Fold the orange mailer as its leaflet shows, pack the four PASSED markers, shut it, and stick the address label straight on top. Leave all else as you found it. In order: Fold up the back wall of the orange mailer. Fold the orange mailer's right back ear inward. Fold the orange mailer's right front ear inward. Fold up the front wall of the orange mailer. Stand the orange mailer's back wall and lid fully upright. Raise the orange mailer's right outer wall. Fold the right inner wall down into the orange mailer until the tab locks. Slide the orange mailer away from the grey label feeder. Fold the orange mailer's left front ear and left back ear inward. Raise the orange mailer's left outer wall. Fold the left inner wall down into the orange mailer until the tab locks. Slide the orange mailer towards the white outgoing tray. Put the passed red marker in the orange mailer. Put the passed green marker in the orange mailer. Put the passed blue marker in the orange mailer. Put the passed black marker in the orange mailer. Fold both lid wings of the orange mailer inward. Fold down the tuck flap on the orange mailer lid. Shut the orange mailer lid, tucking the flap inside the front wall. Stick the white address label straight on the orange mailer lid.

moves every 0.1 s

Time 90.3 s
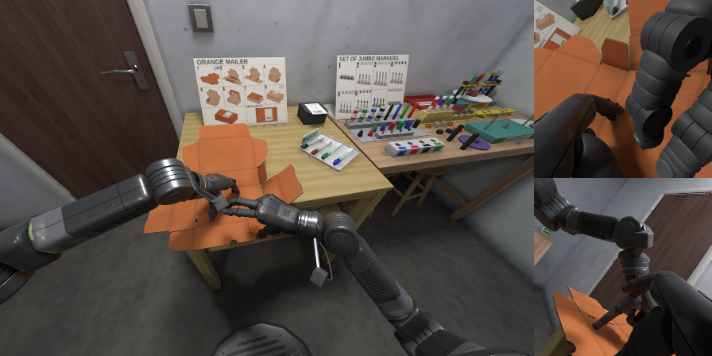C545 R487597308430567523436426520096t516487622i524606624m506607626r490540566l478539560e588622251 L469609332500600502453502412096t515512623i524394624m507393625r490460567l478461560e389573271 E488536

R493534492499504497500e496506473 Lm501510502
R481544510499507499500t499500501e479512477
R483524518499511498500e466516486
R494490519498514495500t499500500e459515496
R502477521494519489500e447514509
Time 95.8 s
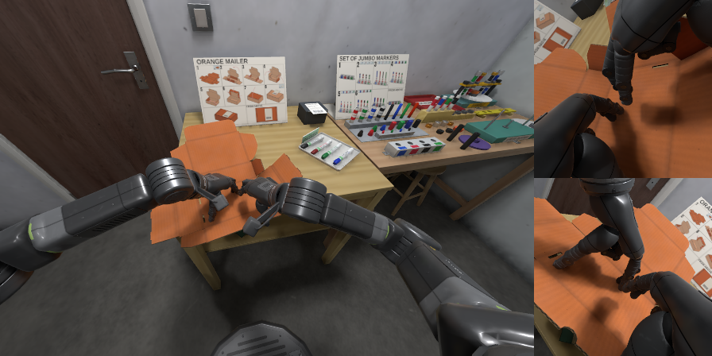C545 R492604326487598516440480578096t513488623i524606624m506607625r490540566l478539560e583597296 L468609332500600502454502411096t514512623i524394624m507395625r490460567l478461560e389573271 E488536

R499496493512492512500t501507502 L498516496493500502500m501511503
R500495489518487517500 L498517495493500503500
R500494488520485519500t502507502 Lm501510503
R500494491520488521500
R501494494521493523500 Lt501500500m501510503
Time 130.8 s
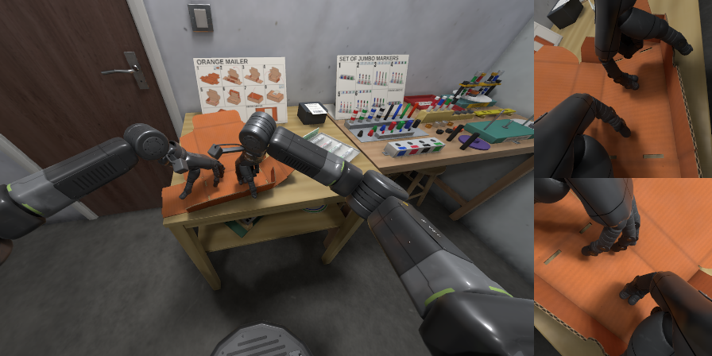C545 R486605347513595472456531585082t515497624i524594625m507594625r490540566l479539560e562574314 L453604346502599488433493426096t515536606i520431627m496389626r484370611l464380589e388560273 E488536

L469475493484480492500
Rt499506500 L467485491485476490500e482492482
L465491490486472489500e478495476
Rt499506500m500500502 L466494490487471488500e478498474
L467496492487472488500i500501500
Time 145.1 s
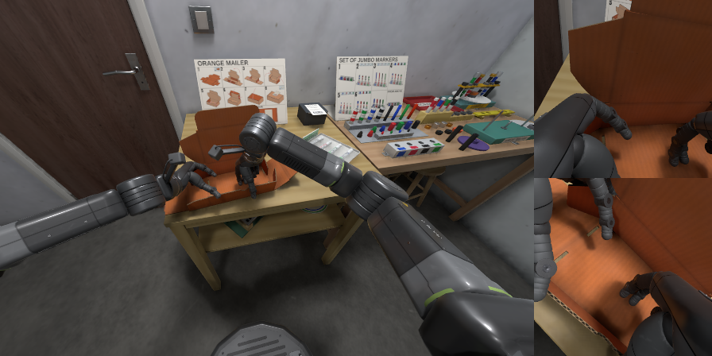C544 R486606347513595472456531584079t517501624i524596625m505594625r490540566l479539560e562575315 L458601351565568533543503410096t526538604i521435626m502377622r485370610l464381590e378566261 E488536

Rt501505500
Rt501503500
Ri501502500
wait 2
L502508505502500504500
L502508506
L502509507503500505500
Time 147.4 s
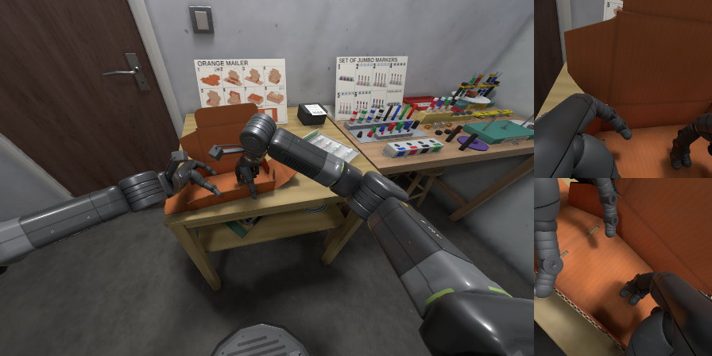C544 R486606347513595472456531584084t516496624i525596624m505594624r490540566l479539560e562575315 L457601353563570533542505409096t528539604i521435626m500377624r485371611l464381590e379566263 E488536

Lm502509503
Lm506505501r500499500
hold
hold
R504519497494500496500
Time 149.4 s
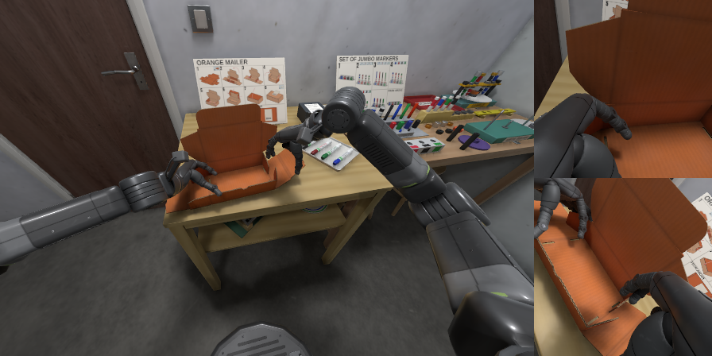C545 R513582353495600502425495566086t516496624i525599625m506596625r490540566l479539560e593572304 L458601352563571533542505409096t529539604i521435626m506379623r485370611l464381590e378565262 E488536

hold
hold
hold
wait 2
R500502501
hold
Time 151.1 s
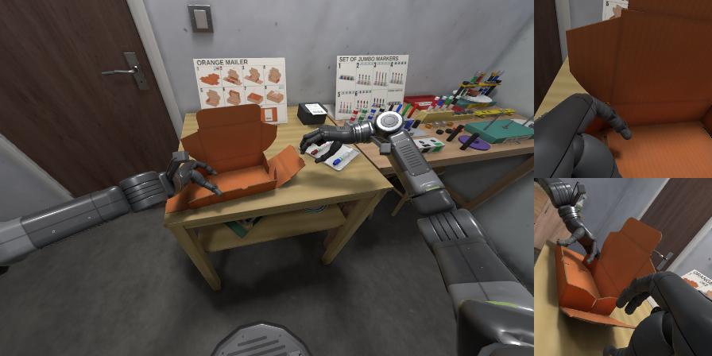C545 R539588368444583503418444511047t515515624i524578625m506578625r490540566l479539560e598583296 L458601352563570533542505409096t530539604i521435626m506379623r485370611l464381590e379566262 E488536

R515538507502488515500t500503500i500497500m500497500
R507520502501493507500t501515498i499492499m500492498r500501498l500500498
Rt500503500i500498500m500499500r500501500l500499500
R499499499t500497500i500502500m500503500l500500501
Rl500500501
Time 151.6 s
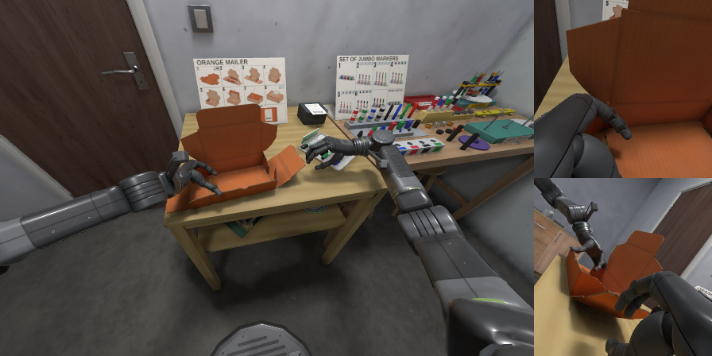C545 R542598370433574497426433501038t515521624i523574625m506574625r490541566l479539559e591585299 L458601352563570533542505409096t530539604i521435626m506379623r485370611l464381590e379565262 E488536

R496501500
R482506498500497500500i500501500
R467509495500494500500
R461500494500490500500
R465486494500489500500e482493514
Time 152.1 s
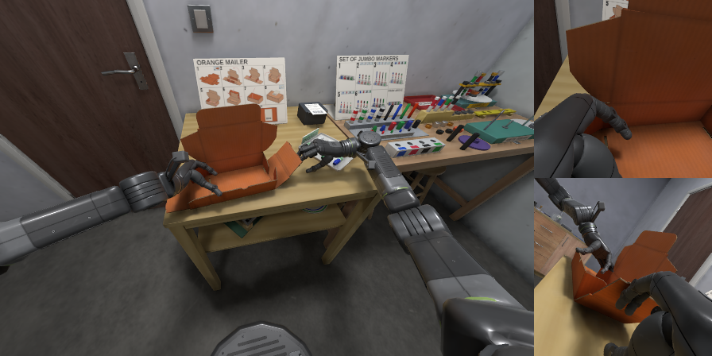C545 R532600368434575492426433495043t515518624i524576625m506576625r490541566l479539560e586587301 L458601352563570533542505409096t530539604i521435626m506379623r485370611l464381590e379565262 E488536

R468479494500489499500e483488515
R468481492500490498500
R467486492501491498500m500500501
R466491491501491497500m500504501
R463498490501492496500m501508502
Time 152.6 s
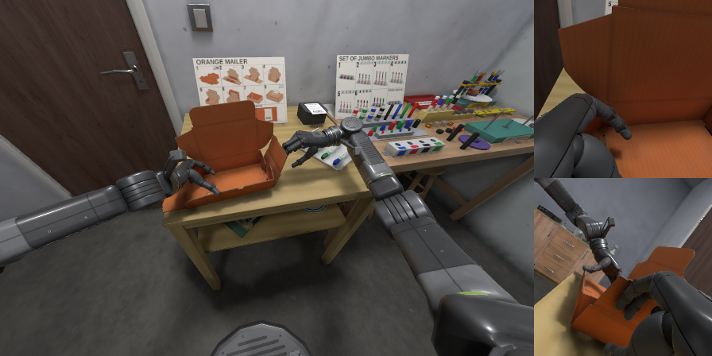C545 R518592365437576482426435483038t515518624i523575625m506568624r490541566l479539560e577582307 L456601352563571533543505410096t530539603i521435626m502374620r485370611l464381590e378565261 E488536

R463502490502494495500m501512502 Lm503507503
R471507492502496494500m500507501 Lm502511504
R478511493502498494500m500506501 Lm502515505
R482514494502499493500m500504501 L502508500m501518506
R485515495502499493500 Lm501518506
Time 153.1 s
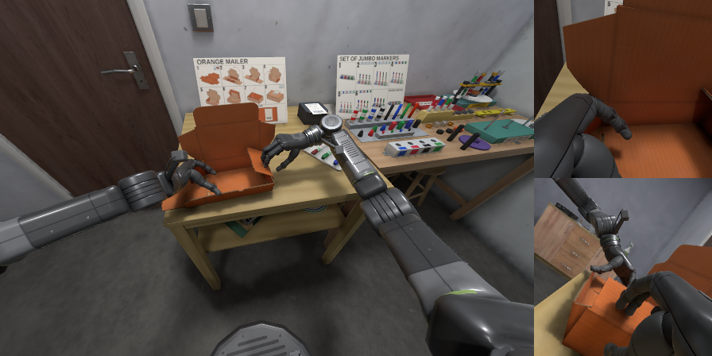C545 R505595361445581481422442476043t515518624i524576625m506575624r490541566l479539560e572583309 L457601352563570533542505410096t529539604i521435626m504376621r485370611l464381590e379565261 E488536

R490513496 Lm502516506
R495509498m501506503
Rm500501501
Rm500499500
Rm500497500
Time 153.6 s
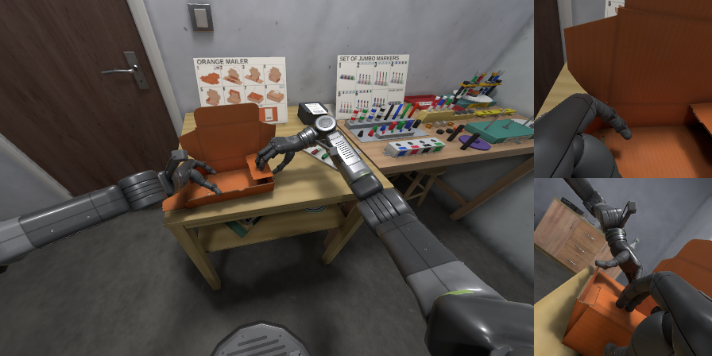C545 R503597361448583481421445475047t515517624i524577625m507582626r490541566l479539560e570584309 L457601352563570533543504410096t530539603i521435626m504380622r485370611l464381590e379565261 E488536

Rm500496500
Rm500495500
R501503500500501499500m499495499
Ri500499501m499494499
Rm499494499
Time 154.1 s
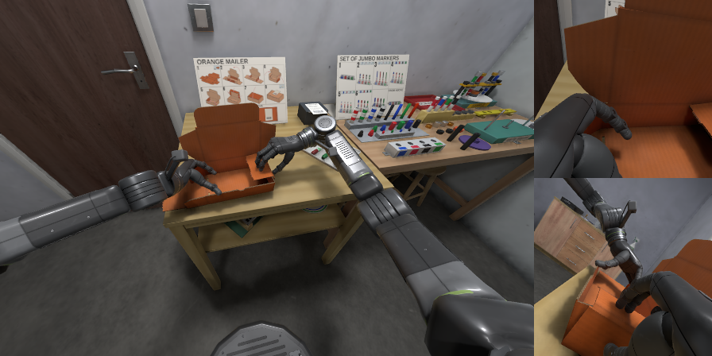C545 R502597360448583481420445475046t515517624i524577625m507580626r490541566l479539560e570584309 L457601352563570533543504410096t530539603i521435626m504380622r485370611l464381590e379565261 E488536

Rm499494499
Ri500499500m499494499
Rm500493499
hold
hold
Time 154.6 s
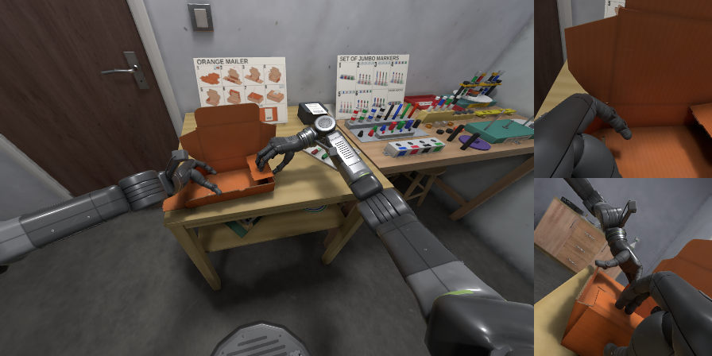C545 R502597360448583481420445475044t515517624i524576626m507578626r490541566l479539560e570584309 L457601352563570533543504410096t530539603i521435626m504380623r485370611l464381590e379565261 E488536

Rm499493498
R503502500i500499499
R502502499501501497500t500503500i500498499m500497499
R497504496504503489500t500504500i500499500m500499500e511497498
R493507492508505481500t500504500i500501500
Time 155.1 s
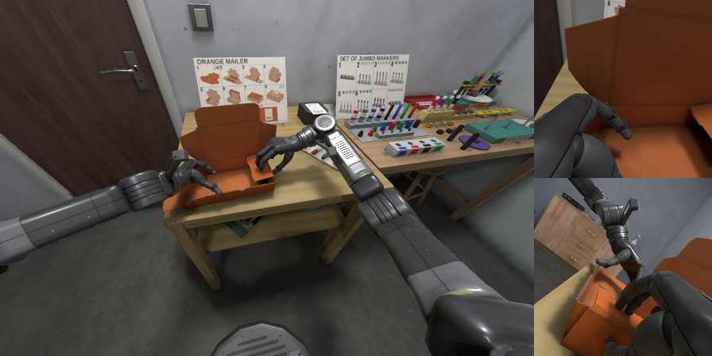C545 R502597360450585482419447475042t515519624i524575625m506576625r490541566l479539560e572583308 L458601352563570533543504410096t531539603i521435626m504380623r485370611l464381590e379565261 E488536

R493511493509504477500t500504500i500501500m500500501
R496514496507502476500t500500501i500499500
R498516499506500476500t501507499i500495500m500496500r500500499l500500499
R500518499506500476500r500500498l500500498
R503520500505500477500m500495500
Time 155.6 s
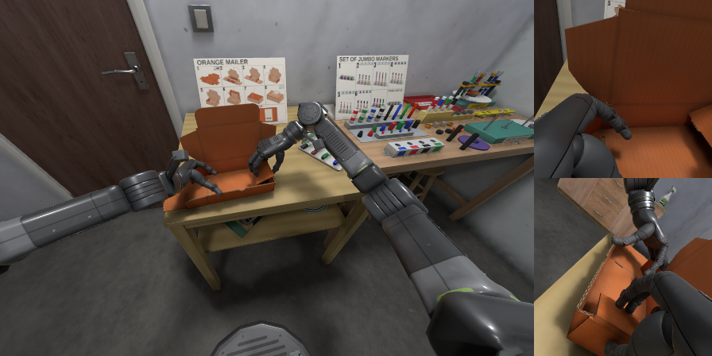C545 R500599359485599497405484473043t515519625i524577625m507579624r490541565l478539559e572577312 L457601353563570533543504410096t531539603i521435626m504380623r485370611l464381590e379566262 E488536

R505523500504501478500
R506526501503501481500r500500499
R508528501503501484500
R509530502502500485500
R510531502502500485500t501510498i499494500m500495500r499500499l501501499
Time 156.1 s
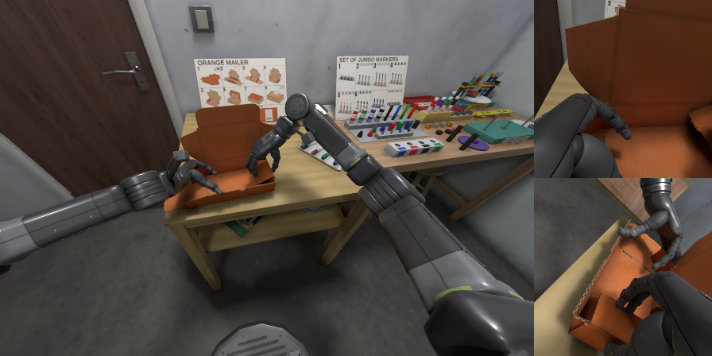C545 R499598359503600502404504473043t515519625i524576624m506578624r491541563l478539558e569572315 L458601353563570533543504410096t531539603i521435626m504380623r485370611l464381590e379566263 E488536

R511532503502501485500t501512498m500494500
R501502503500500500500 L501501503500500500500
Rt501515497i499493501m500494501r500500499l500500499
Rt501517497i499493500m500493500 L501502502501500501500
Lm499491497
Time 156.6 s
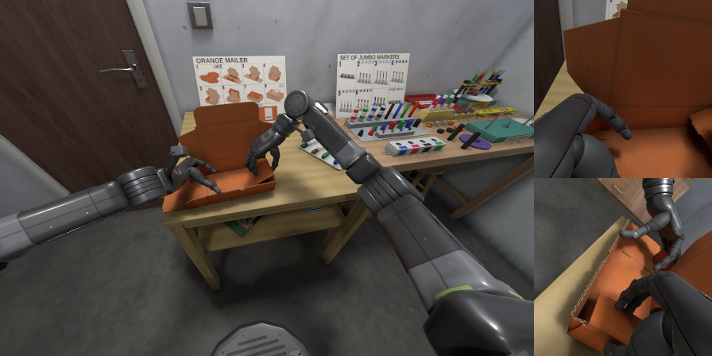C545 R499597358503600501404503472042t515518624i524574625m507576624r490541562l479540556e568572313 L457600353564570532544501410096t525537605i521435626m504386625r485370611l464381590e379564261 E488536

Rt501518496i499493499m499493499r500501499l500500499 Lm499484493
Rt501520496 Lm499482492
Lm502486492
Rt502522496i499492499m499491499r500500499 Lm504495498r499501500
Rt502523495i499491499l501500499 Lm505506503
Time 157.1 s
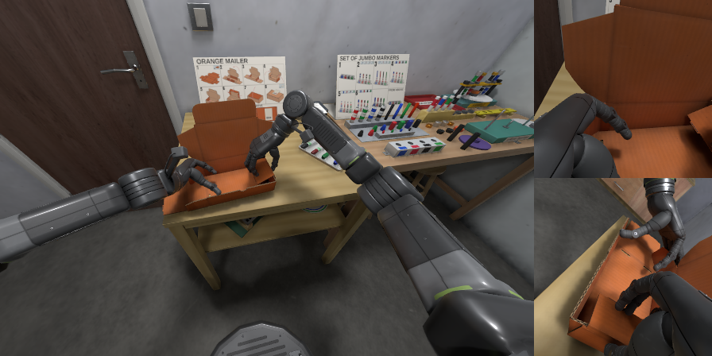C545 R499597358504600502404504472041t515518625i524573625m507576624r490541561l478540555e568572313 L458601352564570532543502410096t525537605i521435626m503365616r485370611l464381590e379565262 E488536

R501503500500501498500t502524494m499490498r500500499 L501502500501500501500
Rt502525494i499490498 L501498501497499497500m503505502
Rt502526494m499489498 L501494502493497493500m502498499r501500501
Rt502527493i499489498m499490498r500500499l500501499 L501493501494498489500t495500501m503496498
R502503500t503528492m499489497 L501493499496500488500t498500500m502502501r502500501
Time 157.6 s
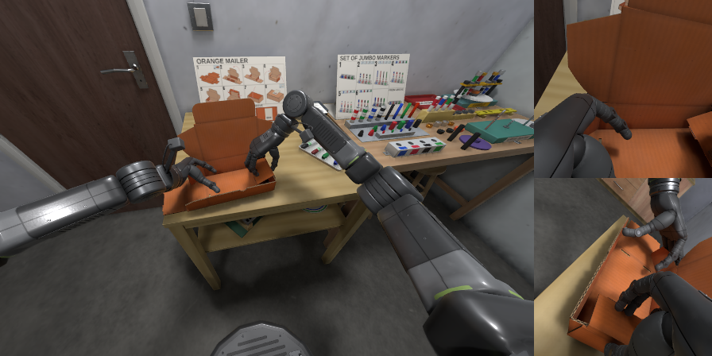C545 R499597358504600502404504472040t515519625i524573625m506575624r490541560l479540554e568571313 L458599353569567529546490412096t516536606i521435626m506369618r485369611l464381590e379564262 E488536

Rt503529492i499489498r500501499 L500496498498501492500m503504502r501501501
Rt503530491i499488497m500489497 Lm503503502r500502501
Lm503501501r498502501
Rt503532490i498487497m500489497r500500499l500500499 Lr497501499
Lm503502500r496500498
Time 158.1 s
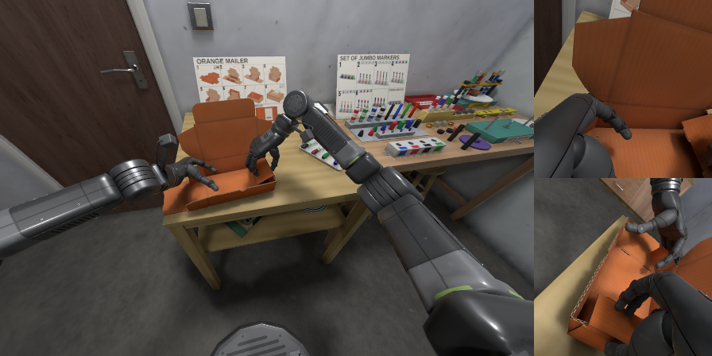C545 R499597358504600502404504472038t515520624i524572625m506573623r490542559l478541553e568571313 L458598352574562527545485412096t515537606i521435626m508372619r484371611l464381590e378564261 E488536

Rt503533489i498486497m499488497 Lm500489493r498490492
Rt503534488 Lm500486491r501492494
Rt504535488i499485496m499488497r500501499 Lm499487491r502495497
Lm500493495r502499500
Rt504536487i499484496m500487497 Lm501499501r503503504
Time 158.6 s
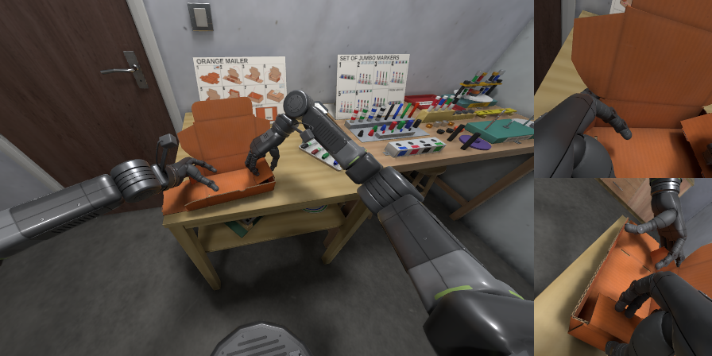C545 R499597358503600502404504472035t515521624i523572625m506572623r490543558l478541553e568572313 L458598352574562527544485412096t515536606i521435626m507357610r484362604l464381590e378564261 E488536

Rt504537486l500501499 Lm502506507
Rt504538486i498484496 Lm503509508r502504504
Rt504539485i498484496m499486496r499500499 Lr500502502
Rt504540484i498483495 Lr498500500
Rt505541483 Lr495496496
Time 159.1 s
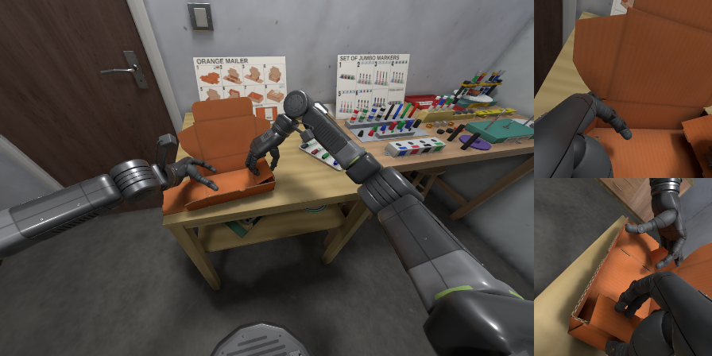C545 R499597358503600502404504472034t515521624i523571625m506571623r490543557l478542552e568572313 L458598353574562527545485412096t515536606i521435626m509362615r486365608l464381590e378564261 E488536

Lr495495494
Lr496495494
Lr499496494
Rt505541484m500485496r500501499l500500499 Lr502500500
Rt504535488i499486497m500488497r500500501l501499501 L503500495501502500500r503503504
